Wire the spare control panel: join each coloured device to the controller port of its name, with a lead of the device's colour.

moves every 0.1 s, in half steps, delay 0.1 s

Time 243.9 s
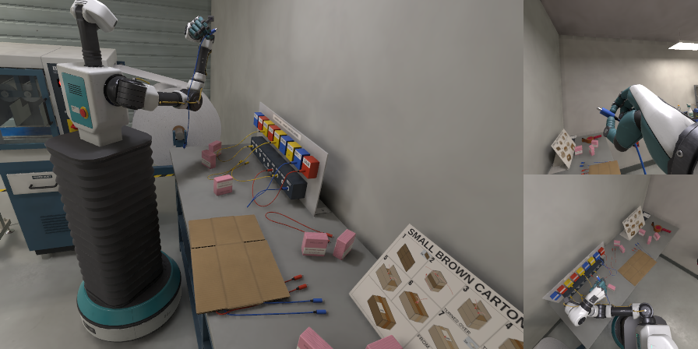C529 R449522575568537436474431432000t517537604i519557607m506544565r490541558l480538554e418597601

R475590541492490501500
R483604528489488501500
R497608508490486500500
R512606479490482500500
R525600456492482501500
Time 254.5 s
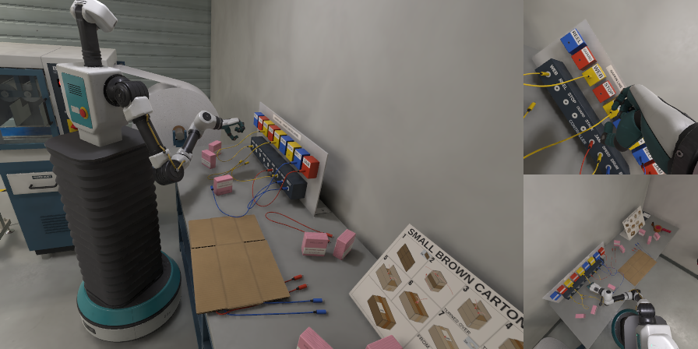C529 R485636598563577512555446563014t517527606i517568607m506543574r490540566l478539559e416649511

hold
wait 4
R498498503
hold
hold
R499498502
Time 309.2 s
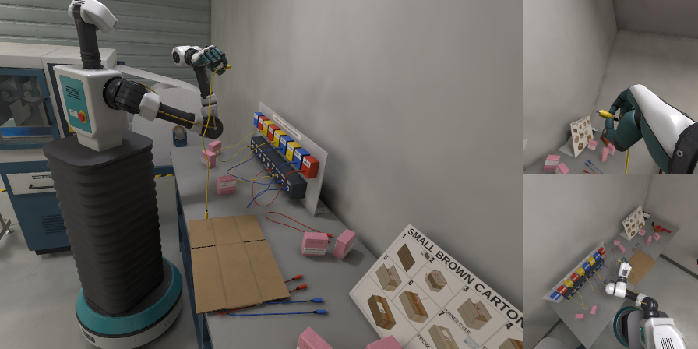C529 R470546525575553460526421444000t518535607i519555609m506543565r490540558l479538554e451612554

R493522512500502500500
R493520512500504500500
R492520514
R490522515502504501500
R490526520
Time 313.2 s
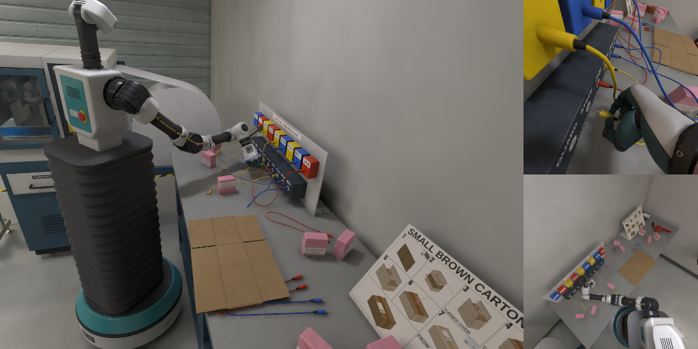C529 R513679599539590521526510404000t518535607i519555609m506543565r490540558l479538554e427635561

R504498498
R508500496
R511502496500500497500
R511502496
R510498500
R510496503
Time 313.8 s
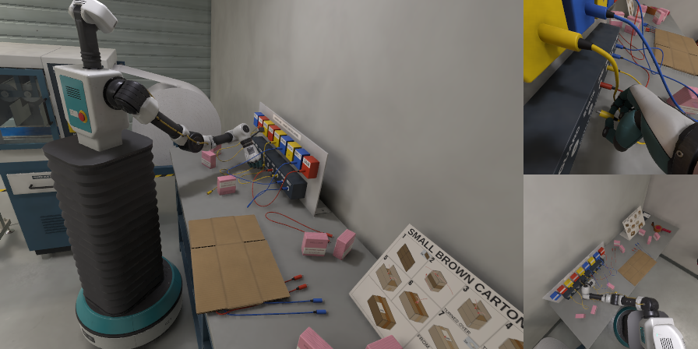C529 R515680598540590520527510404000t518535607i519555609m506543565r490540558l479538554e428634561

R508496503
R506496502
R503494502
R502492501
hold
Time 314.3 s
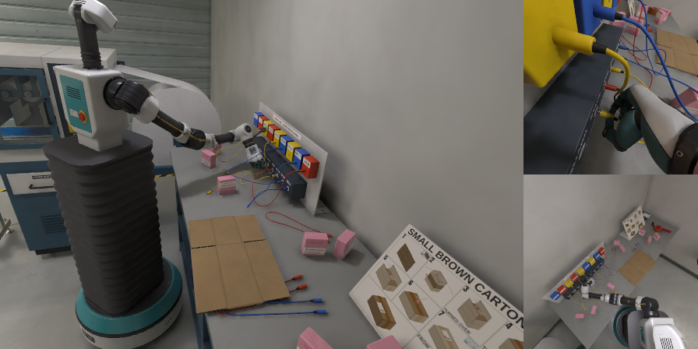C529 R518680599540590520527510404000t518535607i519555609m506543565r490540558l479538554e430631563

hold
hold
R500492500
hold
R502490501
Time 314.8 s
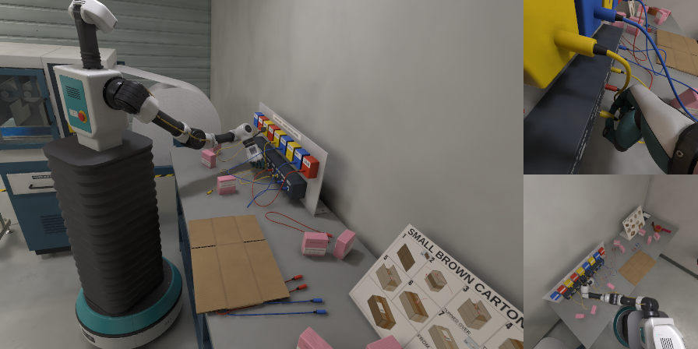C529 R518679599540590520527510404000t518535607i519555609m506543565r490540558l479538554e430631563

R503488500
R503488500
R502488501
R503488502
R505488504
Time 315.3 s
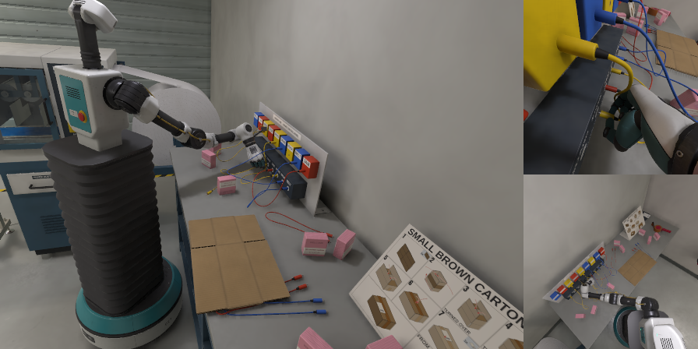C529 R518679599539590520527510404000t517535607i519555609m506543565r490540558l479538554e430630563

R506488505
R508488506
R509488507
R514488508
R518488509
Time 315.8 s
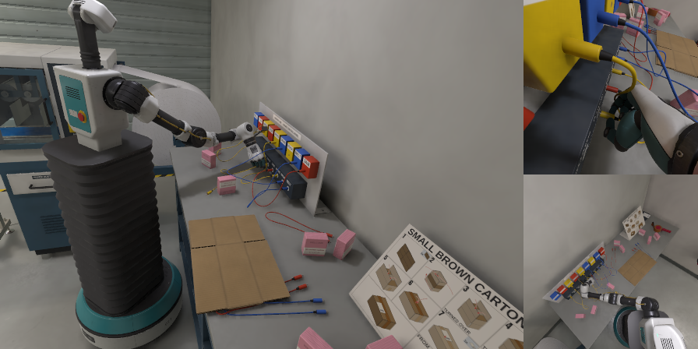C529 R519679600539590520526509404000t516535607i518556609m506543565r490540558l479538554e431628564

R518488509
hold
hold
hold
R505492504
R499492502
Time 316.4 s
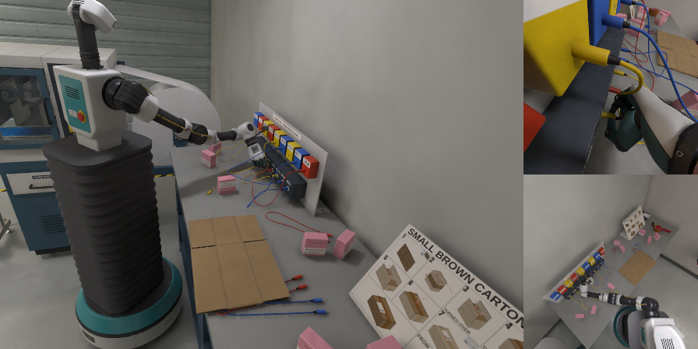C529 R520678600539590520526510404000t515536606i518556609m506543565r490540558l479538554e432626566

R496492499
R493492499
hold
hold
R494494498
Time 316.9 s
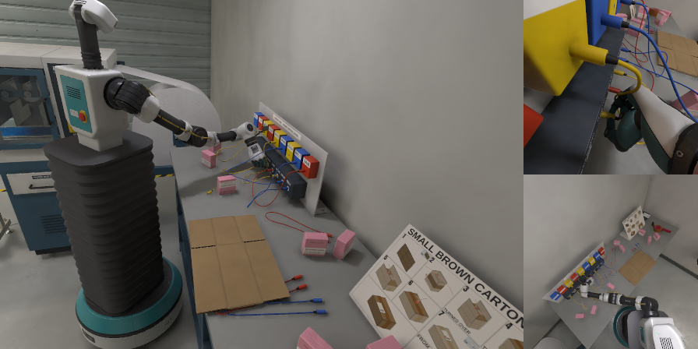C529 R520678600539590520527510404000t516536606i519556609m506543565r490540558l479538554e431628565

hold
R494494498
hold
hold
Rt502496499i502493493m500500506r500500508l500500504
Rt500479500i497522497
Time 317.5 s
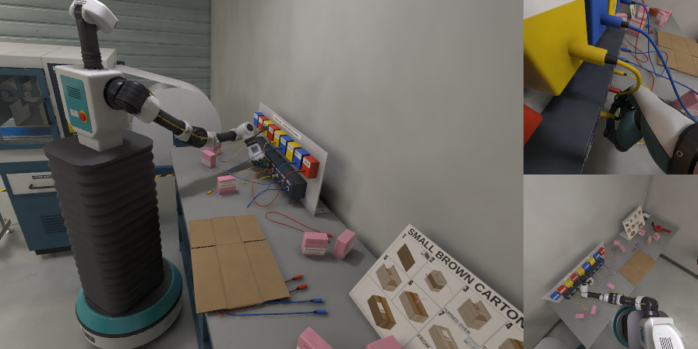C529 R520678600539590520527510404000t516535607i519556609m506543565r490540558l479538554e431629564

R496494499t498470505i496538503m500500506r499502505
R496494499498498499500t497480505i495538505r500500502l500500502
R495480496492488491500t498492504i498513505m500501504
R488458493481478482500i500497503r500499501
R465428493472474478500t500502502i501492503l500501501
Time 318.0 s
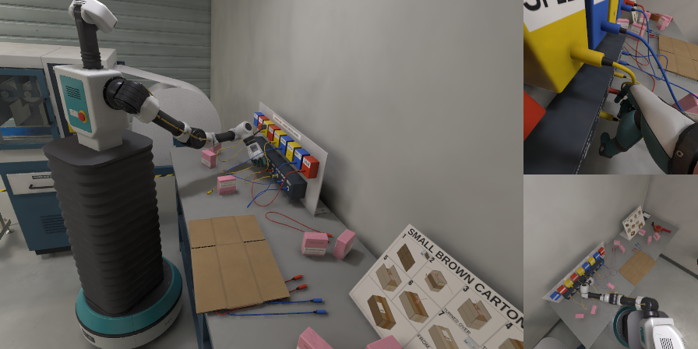C529 R519675600542589519532505405042t515509612i514590613m506543573r490540565l479538559e430630563

R440402502467476477500i501495501
R422394518468482480500
R414400535468490483500
R412402538468494483500
R415402527465492483500
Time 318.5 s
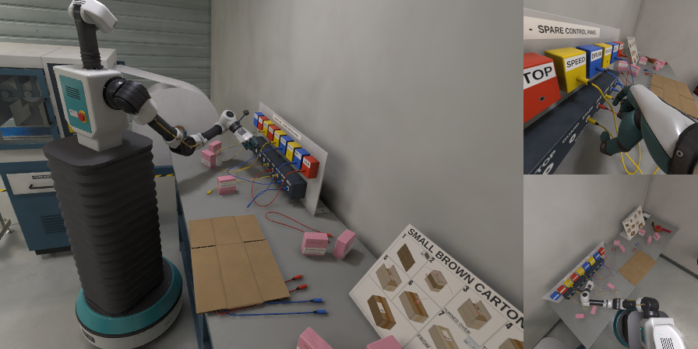C529 R504652603555584503545473415037t515511614i515583614m506544575r490540566l479539559e418639562

R421408497463486486500
R431420469462476490500
R454442459464460497500
R476464466466446504500
R490484474468436508500
